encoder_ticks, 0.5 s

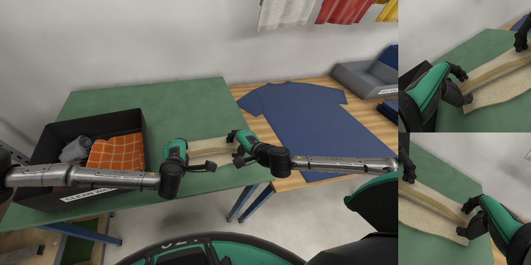R joints 38 76 -81 127 -15 -44 104, 405 -214 900, 30 17 -94, 95 -1 31, 42, tips 15 18 124, 24 75 125, 7 76 125, -10 40 66, -21 38 59. L joints 69 27 -111 115 -1 -78 115, 407 -30 901, 30 -17 -94, -95 0 -31, 42, tips 15 -18 124, 24 -75 126, 7 -75 125, -10 -41 66, -21 -40 59. Torso joints 358. Base. Head -11 49. Camera 89 -16 1411, 63 -13 -77, -20 -98 1
2480,2916,1122,3498,1876,1551,3229,42,15,18,124,24,75,125,7,76,125,-10,40,66,-21,38,59,2828,2351,784,3355,2038,1156,3358,42,15,-18,124,24,-75,126,7,-75,125,-10,-41,66,-21,-40,59,358,0,0,2048,1918,2601

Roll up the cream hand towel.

2611,2900,1140,3474,2292,1535,2960,42,15,18,125,24,75,125,7,75,125,-10,40,66,-21,38,59,2882,2376,862,3337,2271,1238,3253,43,15,-18,124,23,-75,126,7,-76,125,-10,-41,66,-21,-40,59,358,0,0,2048,1918,2601
